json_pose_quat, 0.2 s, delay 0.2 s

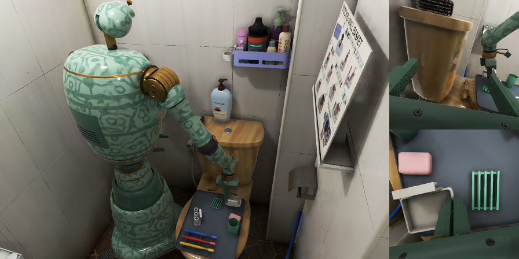R 218 -428 58, -31 -12 -94, -33 95 -1, 2. L 263 5 237, 46 -89 0, -89 -46 -1, 106. Base. Camera -608 -885 1228, 64 49 -60, 56 -83 -7
{"right": {"position": [0.218, -0.428, 0.058], "rotation": [0.165, 0.162, -0.972, 0.032], "gripper": 0.002}, "left": {"position": [0.263, 0.005, 0.237], "rotation": [0.365, 0.600, -0.372, 0.607], "gripper": 0.106}, "base": [0.000, 0.000, 0.000]}

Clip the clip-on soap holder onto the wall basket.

{"right": {"position": [0.233, -0.431, 0.145], "rotation": [0.180, 0.308, -0.934, 0.005], "gripper": 0.000}, "left": {"position": [0.262, 0.005, 0.236]}}
